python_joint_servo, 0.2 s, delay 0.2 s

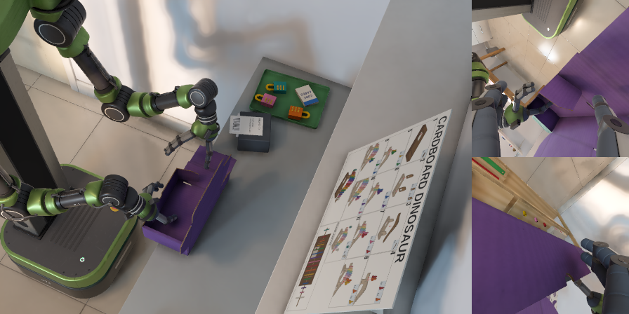R joints -20 -2 120 -5 -76 -106, 502 5 814, 19 65 -73, -79 54 28, 94, tips 0 -56 145, 12 55 147, -12 55 147. L joints 9 14 111 22 -107 -139, 508 162 865, -23 -66 -71, 79 30 -54, 126, tips 0 75 146, 12 -74 147, -12 -74 147. Torso joints 506. Base. Camera 998 -696 2471, -18 49 -85, 91 40 4
right.servo_j([-0.347, -0.034, 2.087, -0.084, -1.321, -1.853])
right.gripper.move(0.094)
right.move_thumb(0.000, -0.056, 0.145)
right.move_index(0.012, 0.055, 0.147)
right.move_middle(-0.012, 0.055, 0.147)
left.servo_j([0.156, 0.252, 1.935, 0.389, -1.867, -2.421])
left.gripper.move(0.126)
left.move_thumb(0.000, 0.075, 0.146)
left.move_index(0.012, -0.074, 0.147)
left.move_middle(-0.012, -0.074, 0.147)
torso.move(0.506)
base.move(0.000, 0.000, 0.000)

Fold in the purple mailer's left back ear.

right.servo_j([-0.333, -0.024, 2.053, -0.059, -1.335, -1.855])
right.gripper.move(0.109)
right.move_thumb(0.000, -0.072, 0.142)
right.move_index(0.012, 0.055, 0.146)
right.move_middle(-0.012, 0.055, 0.146)
left.servo_j([0.172, 0.524, 1.544, 0.377, -1.816, -2.503])
torso.move(0.505)
